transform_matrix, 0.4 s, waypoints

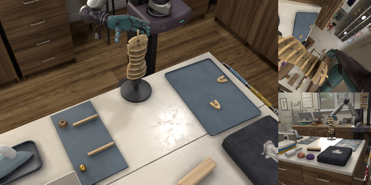R 356 -338 1175, 100 -6 -1, 5 100 -8, 96, tips 15 -25 116, 21 119 116, 4 118 117, -12 119 114, -28 114 95. Base. Camera 1192 -832 1950, -56 35 -75, 52 85 1
matrix: -0.015 0.054 0.998 0.356 -0.081 0.995 -0.055 -0.338 -0.997 -0.082 -0.011 1.175; gripper: 0.096; thumb: 0.015 -0.025 0.116; index: 0.021 0.119 0.116; middle: 0.004 0.118 0.117; ring: -0.012 0.119 0.114; little: -0.028 0.114 0.095
base: 0.000 0.000 0.000

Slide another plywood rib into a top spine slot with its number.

matrix: -0.035 0.061 0.998 0.350 -0.075 0.995 -0.064 -0.336 -0.997 -0.077 -0.031 1.174; thumb: 0.015 -0.030 0.113; index: 0.021 0.125 0.112; middle: 0.004 0.125 0.113; ring: -0.012 0.126 0.109; little: -0.029 0.120 0.089
